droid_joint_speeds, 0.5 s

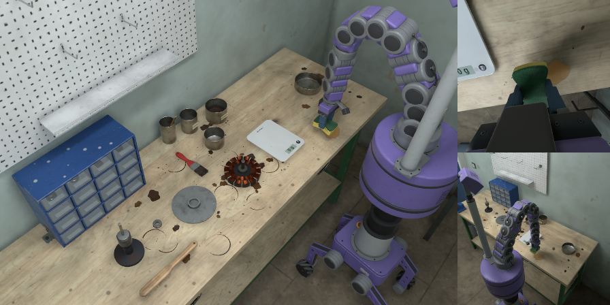R joints -4 14 -2 34 37 2 -35, 402 29 985, -1 1 -100, 8 -100 -1, 46. Torso joints 252. Base. Camera -310 1262 2323, 49 -44 -75, -67 -74 1

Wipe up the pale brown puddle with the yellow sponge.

[0.00, 0.11, 0.14, -0.02, -0.12, -0.11, -0.08, 0.55, 0.000, 0.000, 0.000, 0.000]
